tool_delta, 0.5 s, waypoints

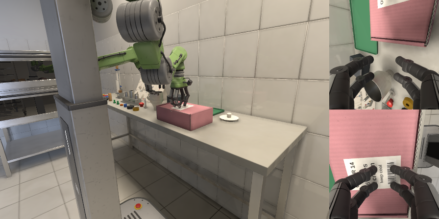R 74 211 897, 2 100 2, -77 3 -64, 23, tips 18 -20 146, 18 19 147, -18 20 147, -18 -21 147. L -43 146 1022, 45 81 38, -62 59 -52, 40, tips 18 29 147, 18 -27 146, -18 -27 147, -18 27 147. Base. Camera 315, -1 26 97, 100 4 0

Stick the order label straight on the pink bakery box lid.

R510502508500500500499t500500500i500500499m500500500r500500499 L501500499500500500529t500514500i500485500m500485500r500515500 B500500500
